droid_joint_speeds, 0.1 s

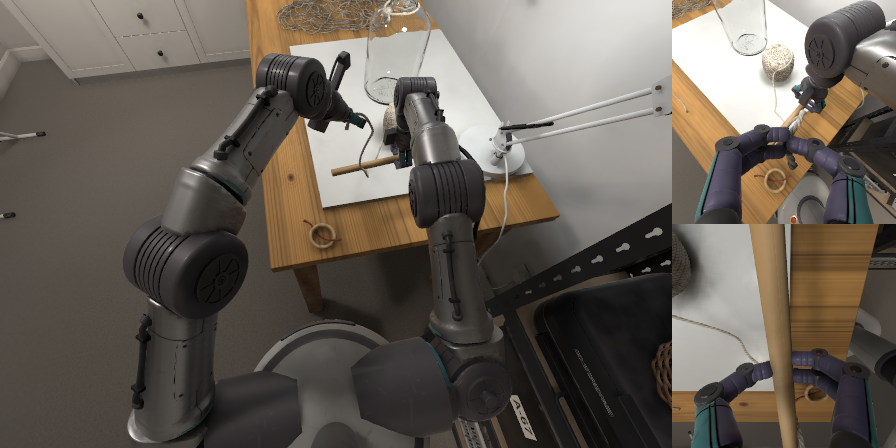R joints 125 1 -13 48 10 -78 165, 450 -234 897, 0 -1 -100, -100 -8 0, 11, tips 0 -12 84, 8 10 84, -8 10 84. L joints 144 -15 38 47 -1 -54 75, 421 -111 1069, 44 -52 -73, -76 -65 0, 0, tips 0 8 85, 8 -1 85, -8 -3 85. Torso joints 192. Camera 44 -13 1412, 47 -9 -88, -19 -98 0

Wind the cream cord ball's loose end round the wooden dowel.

[-0.04, 0.03, 0.01, -0.04, -0.01, 0.00, -0.07, 1.00, 0.000, 0.000, 0.000, 0.000, 0.000, 0.000, 0.000, 0.000, 0.000, -0.59, -0.24, -0.24, -0.79, -0.05, 0.38, 0.11, 1.00, 0.000, -0.019, -0.010, 0.000, 0.000, 0.000, 0.000, 0.000, 0.000, 0.000]
